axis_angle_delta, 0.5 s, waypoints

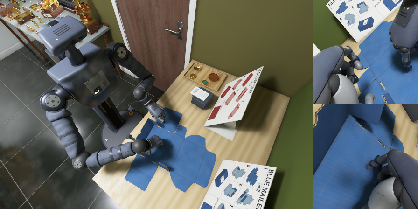R 528 -41 22, 16 -11 -98, -3 99 -11, 69, tips 15 -13 123, 16 99 126, 6 44 74, -10 40 66, -21 39 60. L 476 88 108, 31 -2 -95, -95 10 -31, 30, tips 16 -16 107, 16 -78 107, 6 -44 75, -10 -40 66, -22 -39 60. Base. Camera 778 -205 969, -39 37 -84, 79 60 -9

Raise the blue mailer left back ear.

right position: -0.3 -0.4 -1.7; rotation: -0.95 0.29 0.13 3.8; gripper: 6.5; thumb: 0.0 0.0 0.0; index: 0.6 -0.8 0.2; middle: 0.0 0.0 0.0; ring: 0.0 0.1 -0.1; little: 0.0 0.0 0.0
left position: 6.8 5.0 -2.2; rotation: 0.09 0.27 -0.96 21.7; gripper: 3.0; thumb: 0.0 0.0 0.0; index: 0.0 0.0 0.0; middle: 0.0 0.0 -0.1; ring: 0.0 0.0 -0.1; little: 0.0 0.0 0.0
base: 0.0 0.0 0.0
